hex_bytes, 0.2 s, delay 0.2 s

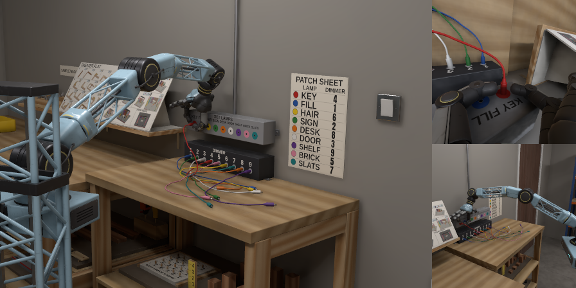R -101 402 2547, -31 86 41, -58 -51 64, 23, tips 0 -24 157, 30 125 156, 0 22 160, -30 122 160. Base. Camera 573, 0 19 98, 100 -1 0

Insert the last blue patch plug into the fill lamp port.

8E171A75C8497668DDDA1800800800800800800800800800800800800800800800
